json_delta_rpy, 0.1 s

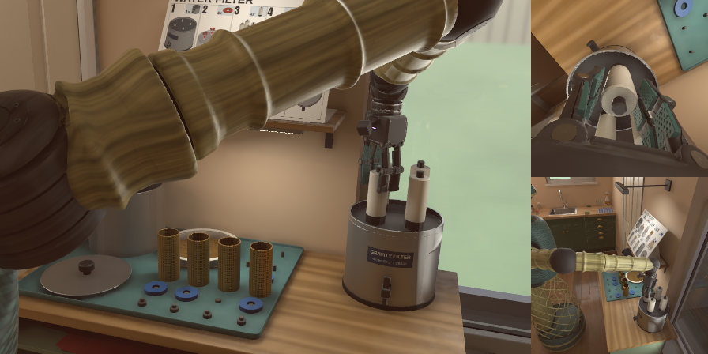R 873 -422 276, 0 1 -100, 68 73 0, 52. Base. Camera -293 -593 631, 89 33 -30, 36 -93 3

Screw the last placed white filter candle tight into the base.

{"arm": {"position": {"x": 0.2, "y": 0.4, "z": -0.2}, "rotation": {"roll": 0.0, "pitch": 0.0, "yaw": 11.5}}}
